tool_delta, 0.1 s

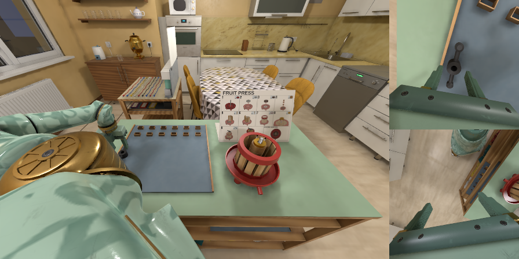R 413 184 -91, 0 100 0, -65 0 76, 110. L -379 490 447, 0 100 0, 100 0 10, 52. Base. Head 50 40. Camera 563, 0 64 77, 100 0 0

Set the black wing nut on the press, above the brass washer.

R500500500 L499500506 B500500500
